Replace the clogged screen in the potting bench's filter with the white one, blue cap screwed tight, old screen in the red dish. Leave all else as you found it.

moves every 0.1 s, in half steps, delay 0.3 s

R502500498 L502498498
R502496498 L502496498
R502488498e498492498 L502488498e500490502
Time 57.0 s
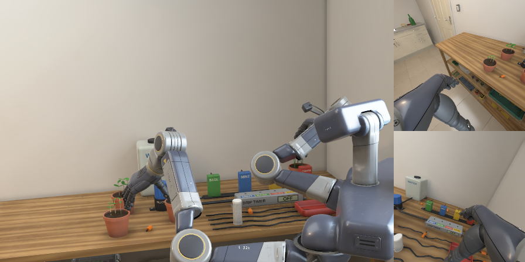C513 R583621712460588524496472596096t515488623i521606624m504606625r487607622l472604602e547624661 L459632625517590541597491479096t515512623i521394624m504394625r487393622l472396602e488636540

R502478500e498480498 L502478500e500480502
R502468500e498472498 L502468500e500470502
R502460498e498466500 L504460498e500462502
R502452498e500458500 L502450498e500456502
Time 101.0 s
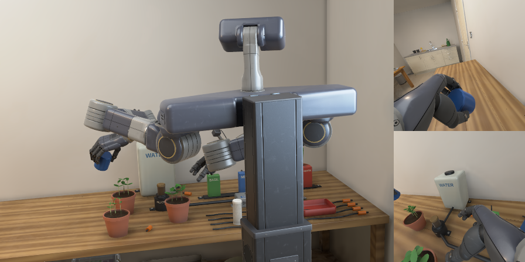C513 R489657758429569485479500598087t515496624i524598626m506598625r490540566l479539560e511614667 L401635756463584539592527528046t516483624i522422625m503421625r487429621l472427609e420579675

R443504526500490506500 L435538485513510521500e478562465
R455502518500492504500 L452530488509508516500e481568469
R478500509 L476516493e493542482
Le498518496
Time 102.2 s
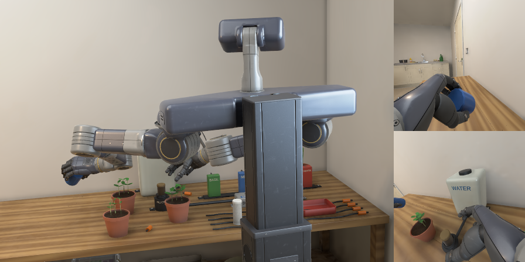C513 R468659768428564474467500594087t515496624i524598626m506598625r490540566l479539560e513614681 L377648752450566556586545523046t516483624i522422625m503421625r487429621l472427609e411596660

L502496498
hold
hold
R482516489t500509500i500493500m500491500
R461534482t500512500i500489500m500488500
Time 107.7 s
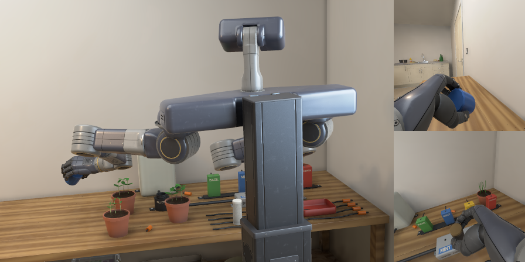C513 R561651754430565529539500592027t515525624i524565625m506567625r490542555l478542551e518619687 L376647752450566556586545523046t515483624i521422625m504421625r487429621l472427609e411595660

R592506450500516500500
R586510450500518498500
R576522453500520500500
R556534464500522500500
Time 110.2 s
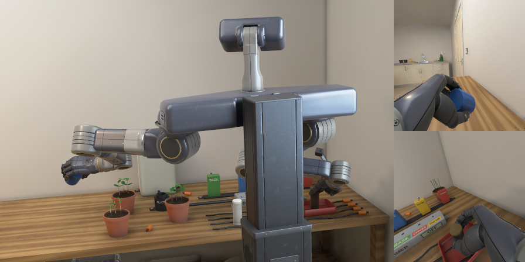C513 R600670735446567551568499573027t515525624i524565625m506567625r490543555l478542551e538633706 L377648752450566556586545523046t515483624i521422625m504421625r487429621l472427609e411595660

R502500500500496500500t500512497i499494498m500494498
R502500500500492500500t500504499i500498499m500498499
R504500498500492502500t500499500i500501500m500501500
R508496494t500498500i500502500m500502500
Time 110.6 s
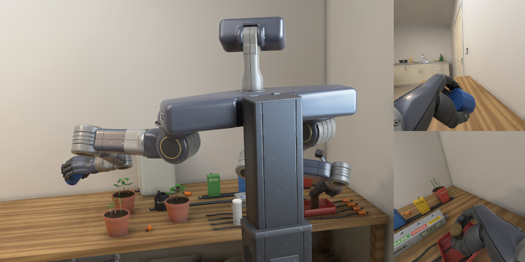C513 R599671735446567551568499573027t516525624i524566625m506567625r490543555l478542551e538633706 L376647752450566556586545523046t515483624i521422625m504421625r487429621l472427609e411595660

R519480485t500497500i500503500m500503500
R527462473500498500500t500496500i500504500m500504500
R523454475500494500500t500489500i500513500m500512500r500500503l500498504
R511452482500490500500t500482500i500520500m500519500r500499504l500499503
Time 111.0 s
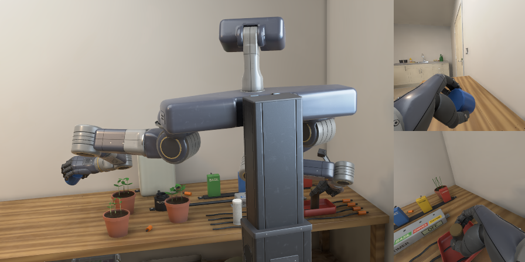C513 R600670734443566548565500576031t515522624i524567625m506569625r490543555l478542551e541636706 L377648752450566556586545523046t515483624i521422625m504421625r487429621l472427609e411595660

R496452490500488500500t500477500i500525500m500524500r500498507l501498506e520562447
R461462512500480502500t500484500r500499504l501499504e492572404
R425474531502470502500r500500504l500500503e474546403
R411482528502466502500r500500502l500500502e474530411
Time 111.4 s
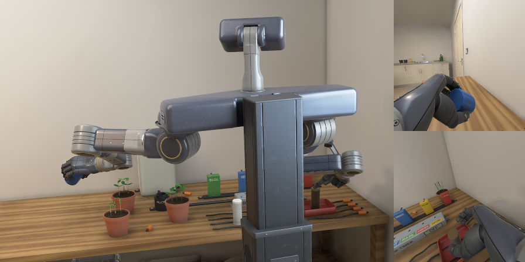C513 R604660730441567545561500579062t515508624i524585626m506585625r490542559l478540554e549642707 L377647752450566556586545523046t515483624i521422625m504421625r487429621l472427609e411595660

R409488516502464502500r500500502e488530413
R412494506502464502500r500500502e498528414
R412500498500464504500l501500501e506526416
R414504490500464504500r500499501e512522418
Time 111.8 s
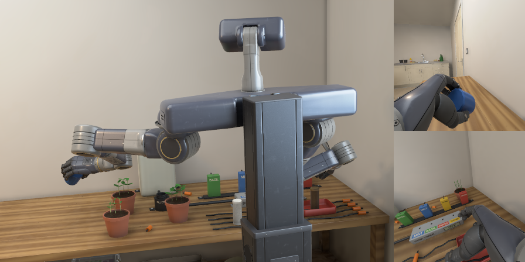C513 R587655734432567530541500591087t515496624i524598625m506598625r490541564l478539558e546654686 L376647752450566556586545523046t515483624i521422625m504421625r487429621l472427609e411595660

R415506482502464502500r500499501e505512432
R415510474502466502500e484496451
R413516466500466502500e468484459
R416520458500464502500e464476456
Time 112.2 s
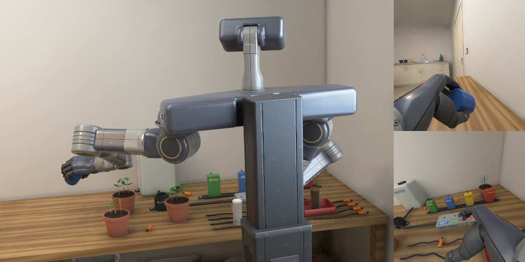C513 R566655733425565510514500599087t515496624i524598625m506598625r490540566l479539559e547660668 L377647752450566556586545523046t515483624i521422625m504421625r487429621l472427609e411595660

R422522451500466502500e468474451
R438520453500472500500e474476453
R458516462500480500500e483482465
R479510479500490500500
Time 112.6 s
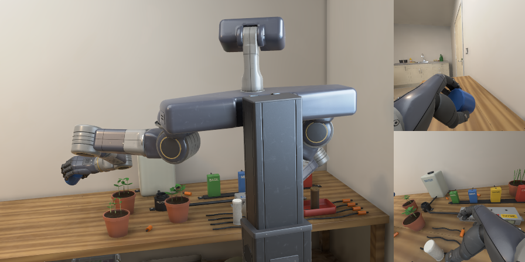C513 R547659724424564490487500599087t515496624i524598625m506598625r490540566l479539560e541657657 L376647752450566556586545523046t515483624i521422625m504421625r487429621l472427609e411595660

R496504494500496500500
hold
hold
R482516493t500504500i500496500m500496500
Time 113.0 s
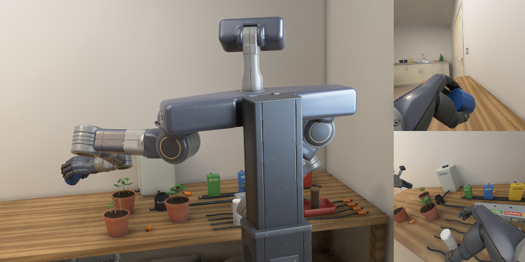C513 R538662717426565480474500597087t515496624i524598625m506598625r490540566l479539560e536652649 L376648752450566556586545523046t515483624i521422625m504421625r487429621l472427609e411595660

R460534488t500512500i500488500m500488500
R455538486t500512500i500488500m500488500
R460536488t500511500i500489500m500488500e471460469
R474526491t500511500i500488500m500488500e471464487
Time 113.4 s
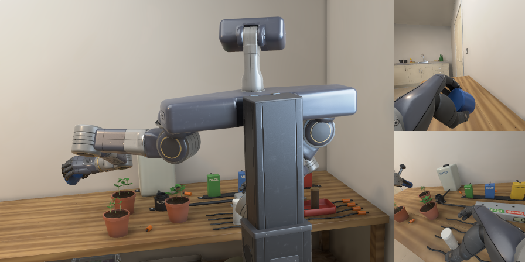C513 R535665717426564480474500597082t515498625i524595626m506595625r490540566l479539560e535651647 L377647752450566556586545523046t515483624i521422625m504421625r487429621l472427609e411595660

R486516493t500511500i500488500m500488500e478474497
R494506498t500510500i500488500m500488500
R500500498t500509500i500489500m500489500
Rt500510500i500494500m500495500
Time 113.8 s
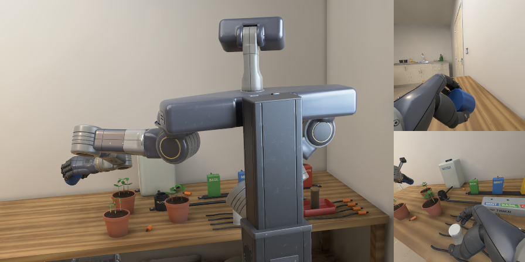C513 R527671715426564480474500597050t515513625i524578626m506579625r490540566l479539560e529642640 L376648752450566556586545523046t515483624i521422625m504421625r487429621l472427609e411595660

Rt500500499i499498500m500499500
Rt500504499i499497499m500497499r500500499l500500499
Rt501510497i499493498m500493497r500500497l500500497 Lt501465490i500518497m500516496
R502494500t501516497i499491498m500491497
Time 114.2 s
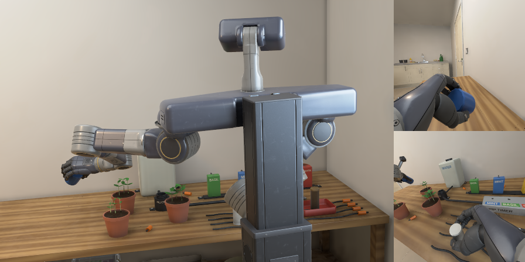C513 R527672715426565480474500597030t515523625i524567626m506568626r490540566l479539560e527641640 L377647752450566556586545523046t515483624i521422625m504421625r487429621l472427609e411595660

R502470500t501515496i499493498r500500497l501500497
R502444502t501516496i499492498m500492498r500500497
R493428522500498500500l501501498
R480426545m500491497r500500497l500501498
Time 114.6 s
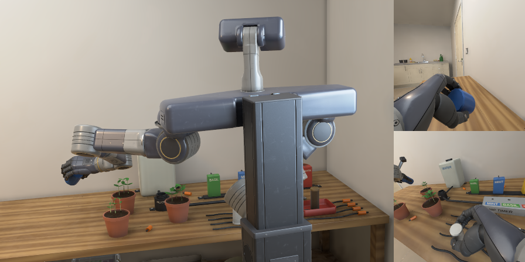C513 R527671715426565480474500597027t515524624i524565625m506566625r490540563l479539557e527641640 L376648752450566556586545523046t515483624i522422625m503421626r487429621l472427609e411595660

R467448569500498500500l500500498 Lt503466491
R456474584500498500500r500501497l500500498
R442484586502498500500e485490563
R432486579502498500500e480478553
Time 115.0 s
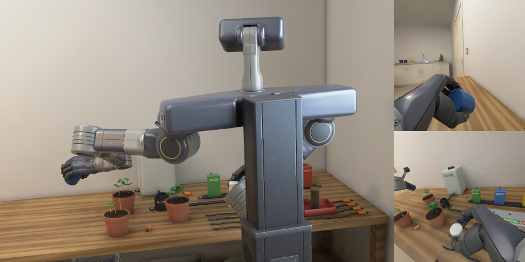C513 R523656722427565479473500596027t516524624i524565625m506566625r490540560l479540554e527643646 L376647752450566556586545523046t514483624i522422625m503421626r487429621l472427609e411595660

R425486571502498500500r500501498l500501499e480474543
R419486567e478470537 Lt503467491i498517497m502515496
R415486562502498500500e479468533
R411486558t500516496r499502499l500501499e483468533
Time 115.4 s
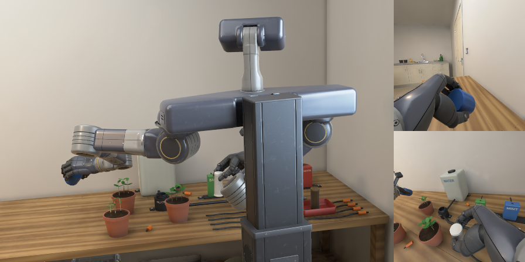C513 R510653741428566477471501596027t516524624i524565625m506566625r490541558l479540553e525642660 L376648752450566556586545523046t515483624i522422625m503421626r487429621l472427609e411595660

R408486552e483466529
R404486544502498500500e483466527
R400486534e485466523
R399486526e487468519
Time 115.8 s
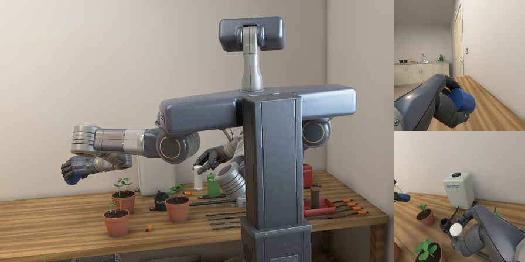C513 R491650755429566476469501595027t515524624i524565625m506566625r490542556l478542551e521636669 L376647752450566556586545523047t515483624i521422625m504421626r487429621l472427609e411595660

R399492516502498502500e489472516
R406502506e491478512
R438520499502500500500
R470534497502500500500
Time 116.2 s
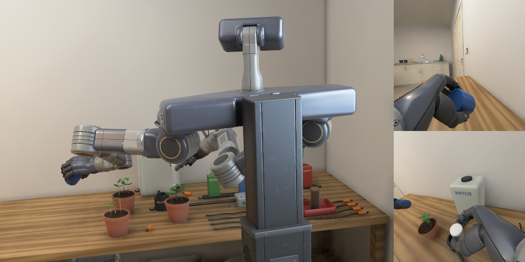C513 R469648763430567475467501595027t515524624i524565625m506566625r490543556l478542551e518629674 L376647752450566556586545523047t515483624i521422625m504421626r487429621l472427609e411595660

R492526496
R500506496500500502500
R500498496
hold
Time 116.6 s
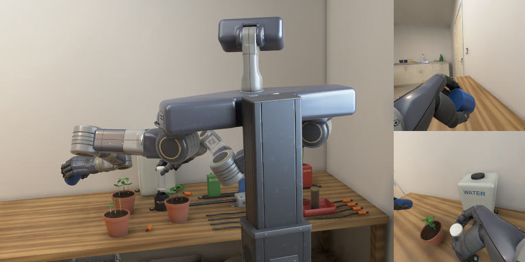C513 R457653764431567475466500594027t515524624i524565625m506566625r490543556l478542551e517627676 L376648752450566556586545523047t515483624i521422625m504421626r487429621l472427609e411595660

hold
hold
R500506498502500496500
R498514500504500494500
R500520500
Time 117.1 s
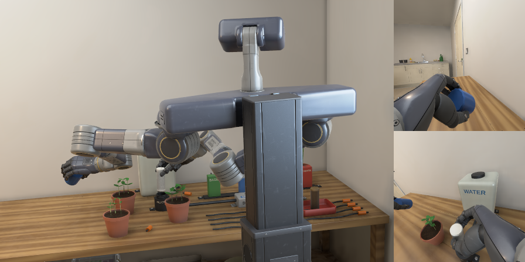C513 R457653763430567475466500594027t515524624i524565625m506566625r490543556l478542551e518627676 L376648752450566556586545523047t515483624i521422625m504421626r487429621l472427609e411595660

R504524498500500498500
R504530498
R502534498
R502538498
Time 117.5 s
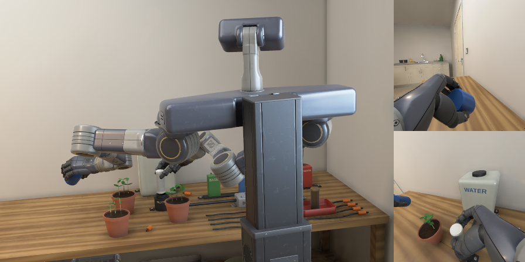C513 R456656764432569476466499594027t515524624i524565625m506566625r490543556l478542551e518628676 L376648752450566556586545523047t515483624i521422625m504421626r487429621l472427609e411595660

R502538498
R504528498
R504520498e502502504
R502510498
